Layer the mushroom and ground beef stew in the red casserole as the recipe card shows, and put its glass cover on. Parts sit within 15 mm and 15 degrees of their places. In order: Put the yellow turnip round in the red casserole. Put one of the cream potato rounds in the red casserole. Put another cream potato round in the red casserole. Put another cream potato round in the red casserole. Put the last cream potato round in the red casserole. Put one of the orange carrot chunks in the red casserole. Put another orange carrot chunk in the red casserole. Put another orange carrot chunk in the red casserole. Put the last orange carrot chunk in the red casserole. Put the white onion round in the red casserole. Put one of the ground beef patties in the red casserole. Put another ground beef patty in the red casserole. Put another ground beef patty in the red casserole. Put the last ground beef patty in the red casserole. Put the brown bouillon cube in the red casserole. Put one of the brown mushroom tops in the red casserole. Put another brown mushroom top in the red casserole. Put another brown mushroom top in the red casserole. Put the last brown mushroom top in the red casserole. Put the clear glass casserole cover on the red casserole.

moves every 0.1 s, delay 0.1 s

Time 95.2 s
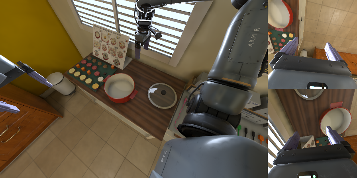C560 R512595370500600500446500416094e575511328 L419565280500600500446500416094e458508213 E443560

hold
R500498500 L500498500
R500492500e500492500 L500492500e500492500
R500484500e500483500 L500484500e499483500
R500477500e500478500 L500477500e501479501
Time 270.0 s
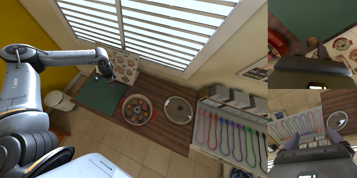C564 R637593230500600500412500548094e600510165 L457664339500600500466500594038e395567314 E529564

L546499471e535500513
L546499471e538500513
L545499472e540501510
L546500471e544502509
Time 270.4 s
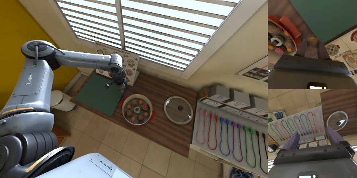C564 R637593230500600500412500548094e600510165 L478664326500600500466500594038e411567319 E529564

L545500471e546497505
L545500472e548492503
L545500472e550496499
L546500472e548502497
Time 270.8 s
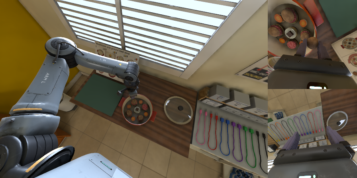C564 R637593230500600500412500548094e600510165 L498664313499600500466500594038e432566322 E529564

L545501472e547505494
L540503475e543505493
L533505479
L521507486
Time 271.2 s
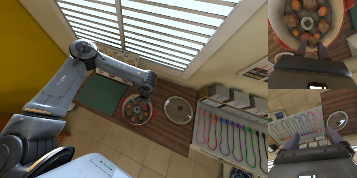C564 R637593230500600500412500548094e600510165 L517665301499600500466500594038e453568319 E529564

L510507493
L503505498
hold
hold
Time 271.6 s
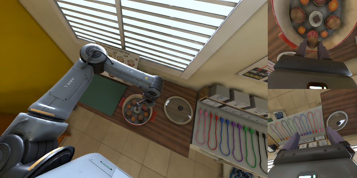C564 R637593230500600500412500548094e600510165 L523667297500600500466500594038e459570317 E529564

hold
L501506501
L502513502
L501520501
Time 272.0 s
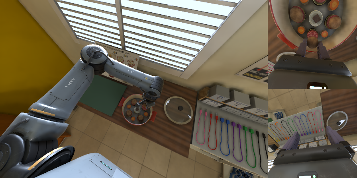C564 R637593230500600500412500548094e600510165 L524669297500600500466500594038e460571317 E529564

L500525500
L500524499
L500519500
L500512501
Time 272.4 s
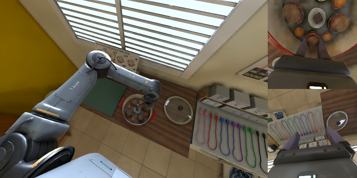C564 R637593230500600500412500548094e600510165 L524679297500600500466500594038e461577316 E529564

L500507500500500500511
L500504500
hold
hold
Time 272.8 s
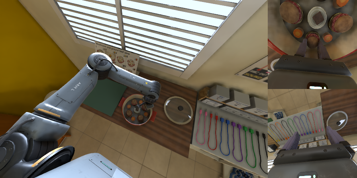C564 R637593230500600500412500548094e600510165 L524682297500600500466500594038e462579315 E529564

hold
hold
hold
hold
L500493500e500493501
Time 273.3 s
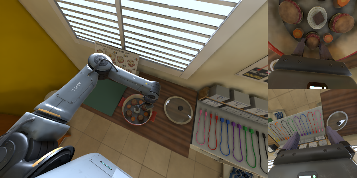C564 R637593230500600500412500548094e600510165 L524682297500600500466500594049e462580315 E529564

L500486500e499488502
L500475500
L500466500500500500507
L501465500
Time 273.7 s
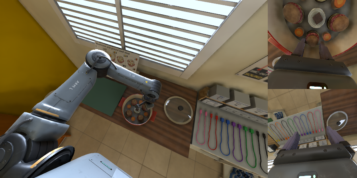C564 R637593230500600500412500548094e600510165 L524676297500600500466500594049e461575316 E529564

L500470500e498475502
L500479500e501475500
L500488500e500484500
L500495499e500493500
